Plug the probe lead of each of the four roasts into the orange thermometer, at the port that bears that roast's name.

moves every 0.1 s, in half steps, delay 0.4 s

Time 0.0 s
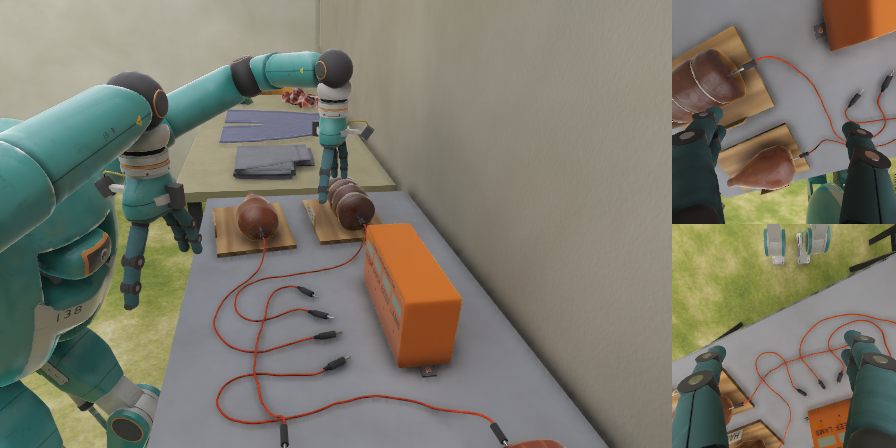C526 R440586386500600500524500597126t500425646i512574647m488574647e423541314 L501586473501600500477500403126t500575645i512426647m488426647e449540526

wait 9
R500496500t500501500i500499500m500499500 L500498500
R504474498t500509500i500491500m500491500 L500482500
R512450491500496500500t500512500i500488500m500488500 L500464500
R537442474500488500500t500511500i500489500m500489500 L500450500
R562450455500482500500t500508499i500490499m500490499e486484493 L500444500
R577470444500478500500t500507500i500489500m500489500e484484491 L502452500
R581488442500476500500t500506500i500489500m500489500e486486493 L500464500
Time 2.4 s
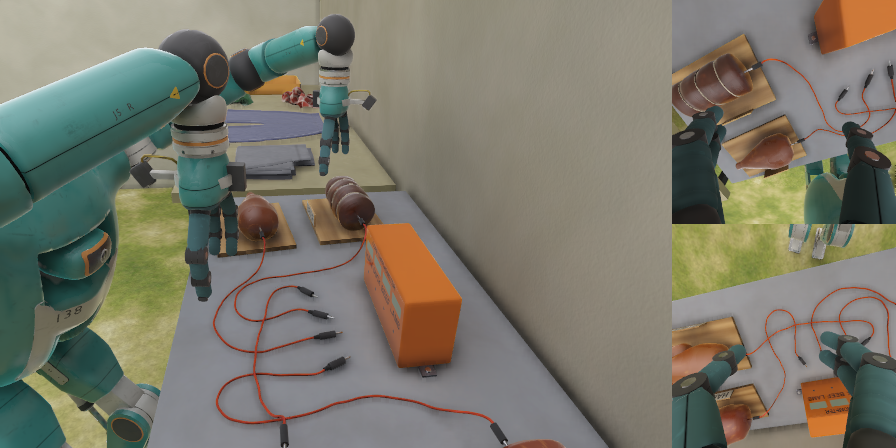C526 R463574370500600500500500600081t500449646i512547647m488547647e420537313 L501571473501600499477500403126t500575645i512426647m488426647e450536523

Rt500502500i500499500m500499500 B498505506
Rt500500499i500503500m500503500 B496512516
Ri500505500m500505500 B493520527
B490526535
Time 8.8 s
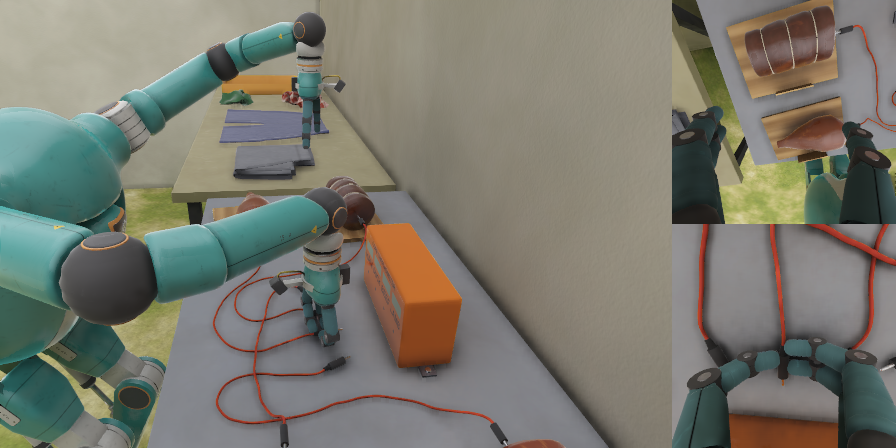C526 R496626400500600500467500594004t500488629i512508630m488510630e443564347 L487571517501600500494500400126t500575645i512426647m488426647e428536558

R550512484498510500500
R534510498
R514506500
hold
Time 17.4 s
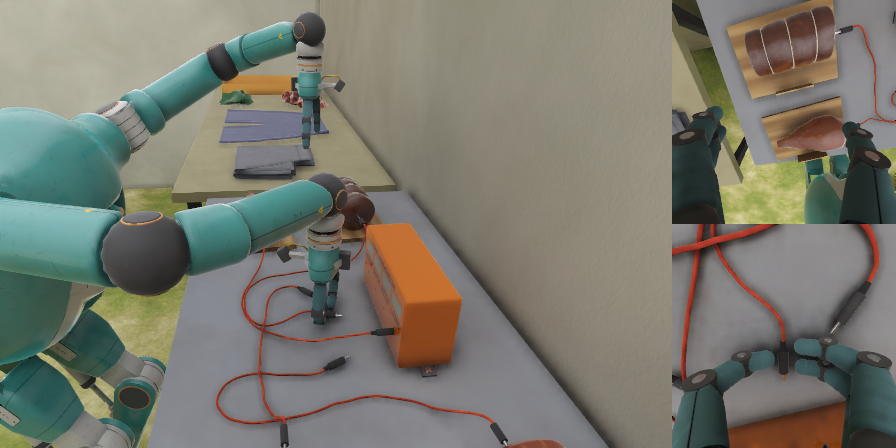C526 R497628415500600500515500599019t500482630i512518631m488518631e448564358 L487571517501600500494500400126t500575645i512426647m488426647e428536558

Ri500495500m500495500
Rt500504500i500495500m500495500
Rt500503500i500495500m500495500
Rt500503500i500495500m500495500
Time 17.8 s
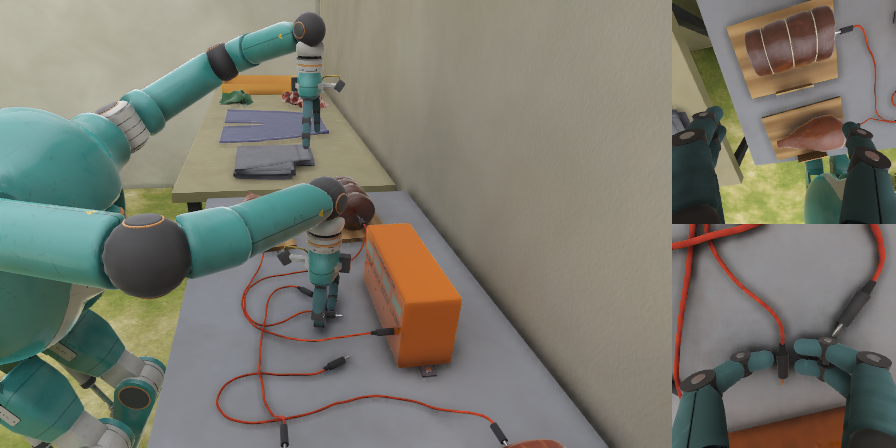C526 R497629416500600500515500599019t500482629i512517631m488518631e448565359 L487571517501600500494500400126t500575645i512426647m488426647e428536558

R500502500t500498500i500498500m500501500
Rt500501498i500499499m500499499
Rt500505497i500496498m500495498
Rt500508496i500495497m500493497
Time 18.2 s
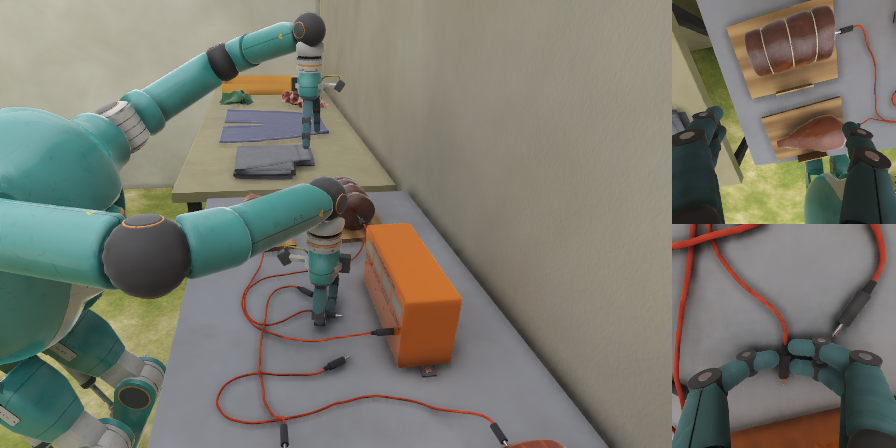C526 R497629415500600500515500599008t500487630i512511631m488512631e448565358 L487571517501600500494500400126t500575645i512426647m488426647e428536558

hold
hold
R500484500t500509495i500492496m500492496
R500464498t500513492i500489494m500488494
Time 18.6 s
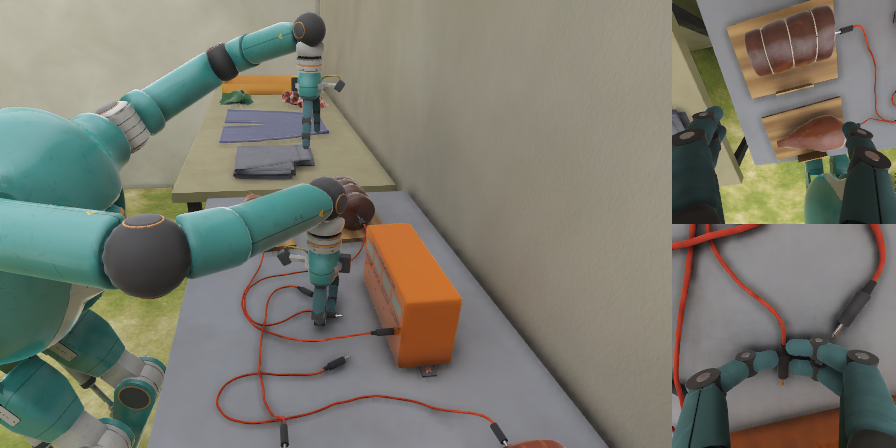C526 R497629415500600500515500599007t500487629i512510630m488511630e448565359 L487571517501600500494500400126t500575645i512426647m488426647e428536558

R505448495500496500500t500514491m500488493
R507444489500490500500i500489494
R515444480502482500500
R522454469500474500500
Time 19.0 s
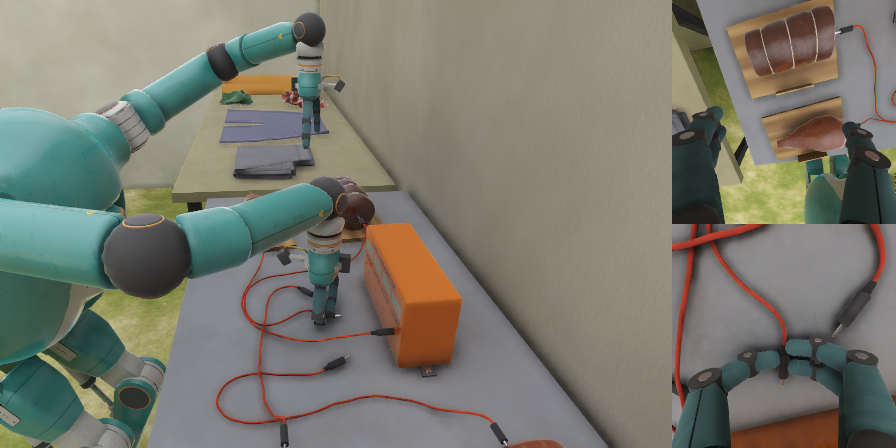C526 R497628415500600500515500599005t500488629i512509630m488510630e448565358 L487571517501600500494500400126t500575645i512426647m488426647e428536558

R527474463500470500500m500488493e497484496
R529496463500470500500
R534514474500478500500
R536528486500486500500
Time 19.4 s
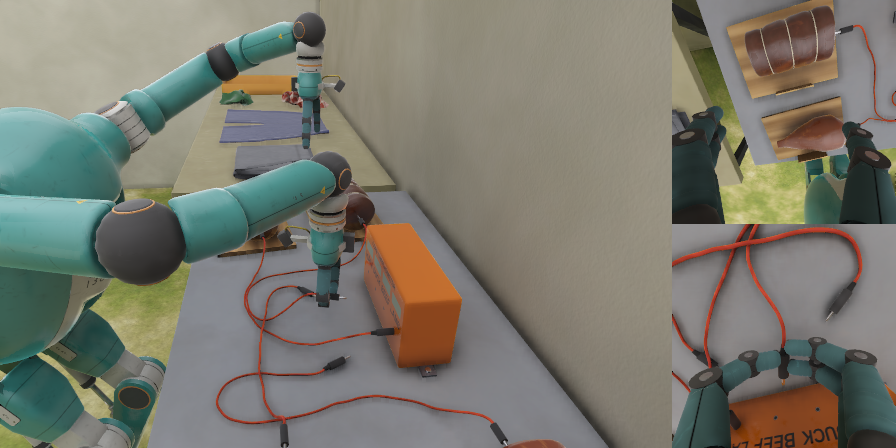C526 R499616413500600500508500600003t500489629i512509630m488510630e448560358 L487571517501600500494500400126t500575645i512426647m488426647e428536558

R533530496498492500500
R526526499
R514514500
R504506501
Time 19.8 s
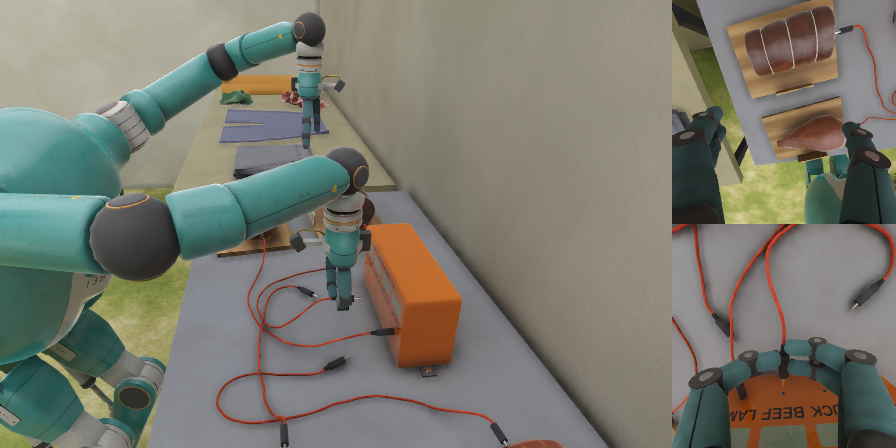C526 R506615405500600501486499599003t500489629i512509630m488510630e448560359 L487571517501600500494500400126t500575645i512426647m488426647e428536558

hold
hold
R508500501500496500500
R516500502500494500500
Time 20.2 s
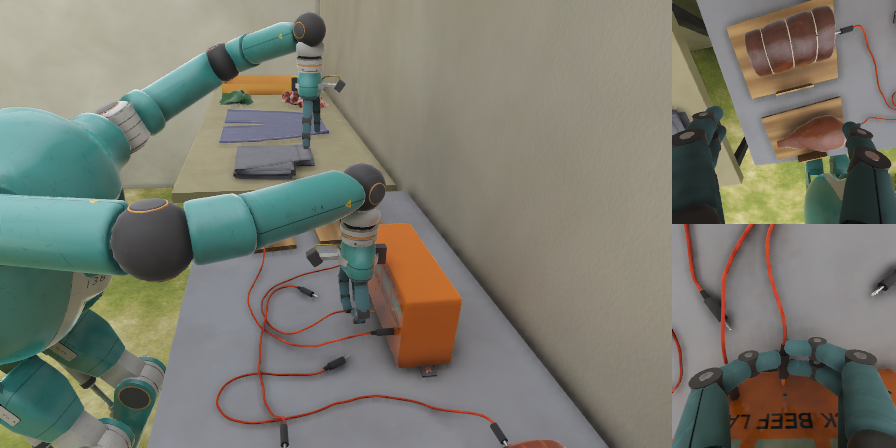C526 R511619405500600500484500599003t500489629i512509630m488510630e449562362 L487571517501600500494500400126t500575645i512426647m488426647e428536558

R516500504500496500500
R514500502500498500500
R514498502
R512498502
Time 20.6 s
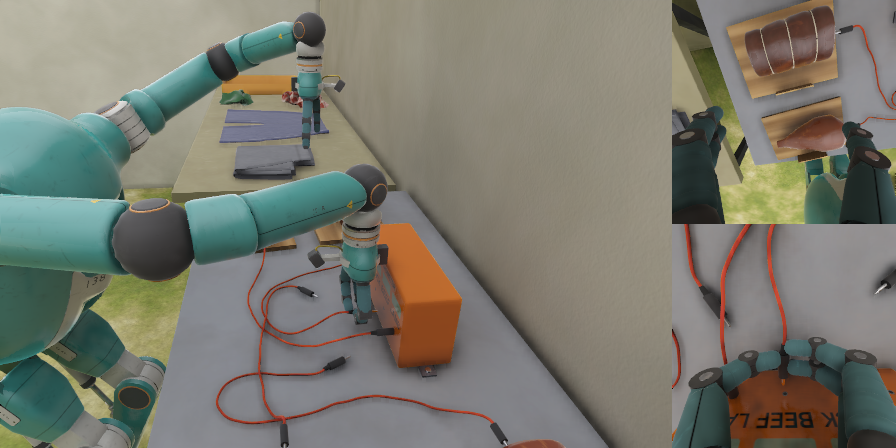C526 R512620405500600500482500598003t500489629i512509630m488510630e449562363 L487571517501600500494500400126t500575645i512426647m488426647e428536558

hold
R508500501
hold
R508500501
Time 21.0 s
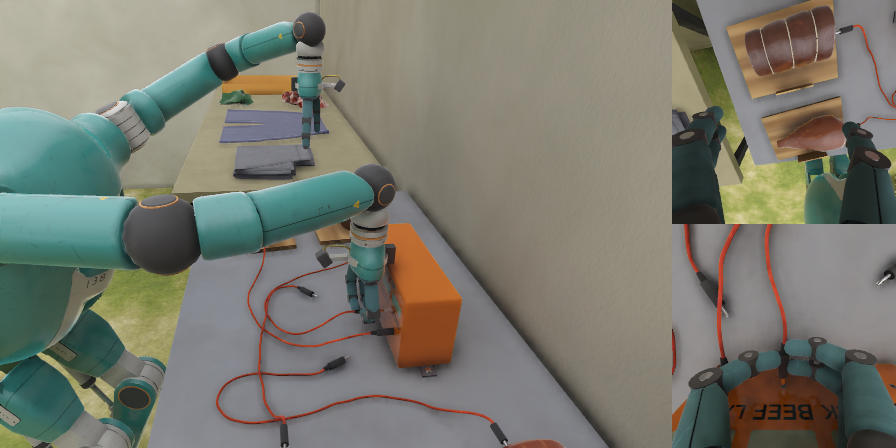C526 R514620406499600500481500598003t500489629i512509630m488510630e451563367 L487571517501600500494500400126t500575645i512426647m488426647e428536558

hold
R502500500
R496500499
R500500500
R506500501
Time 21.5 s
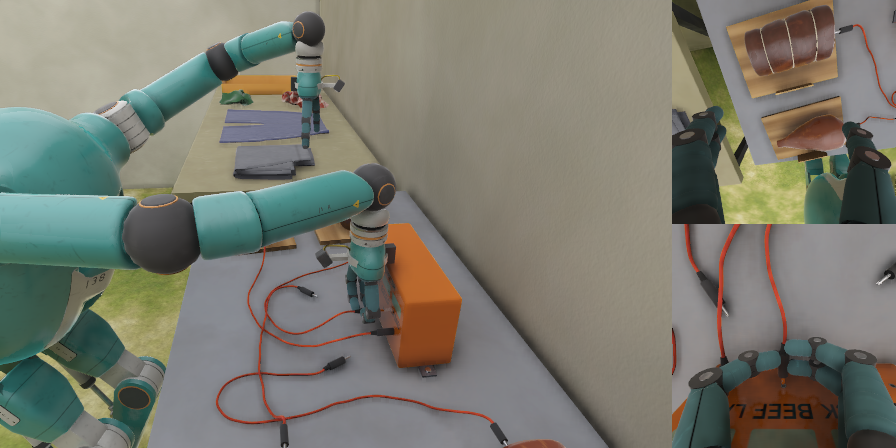C526 R514620406500600500481500598003t500489629i512509630m488510630e451563367 L487571517501600500494500400126t500575645i512426647m488426647e428536558

R510498503
R512498502
hold
R504502501
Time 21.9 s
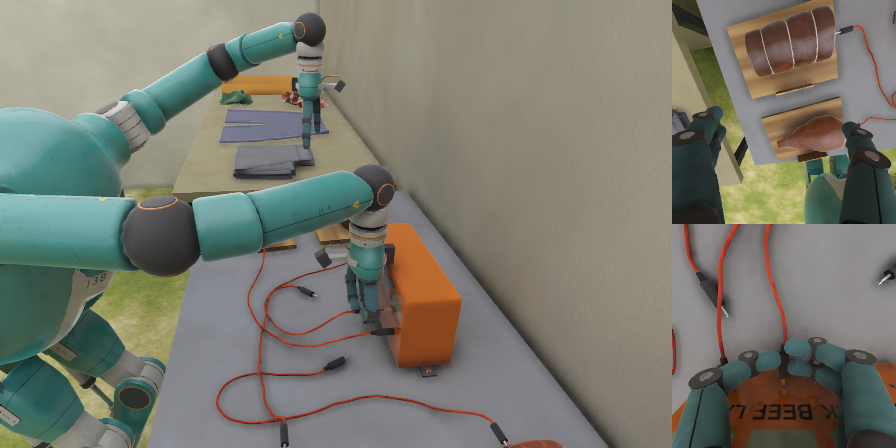C526 R514620406500600500481500598003t500489629i512509630m488510630e450563366 L487571517501600500494500400126t500575645i512426647m488426647e428536558

hold
hold
R506500501
R512500502
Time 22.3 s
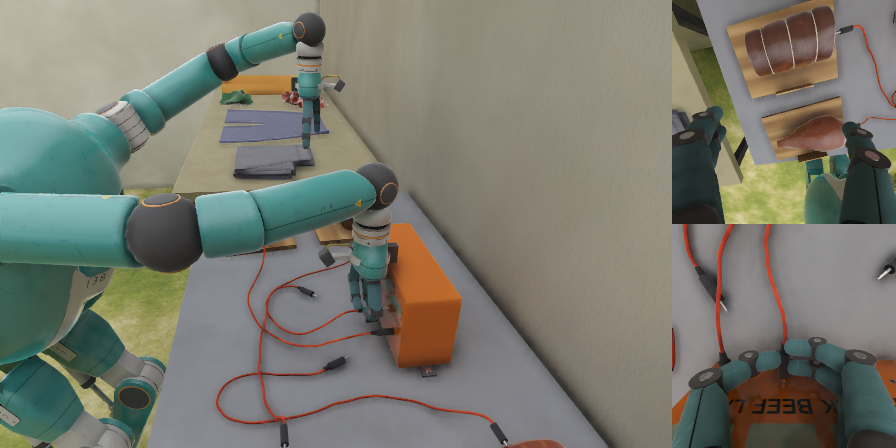C526 R516619406500600500481500598003t500489629i512509630m488510630e451563368 L487571517501600500494500400126t500575645i512426647m488426647e428536558

R516502502
R518502502
R520500503
R520502503
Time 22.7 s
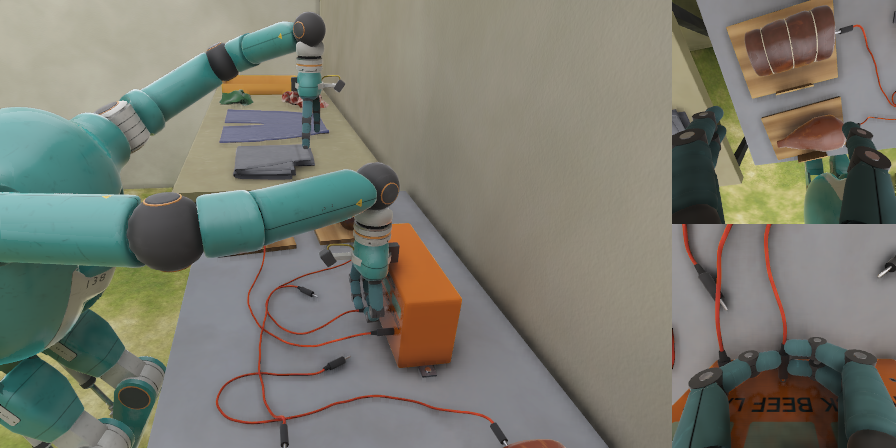C526 R516619406500600500481500598003t500489629i512509630m488510630e451563369 L487571517501600500494500400126t500575645i512426647m488426647e428536558

hold
hold
hold
R520502505
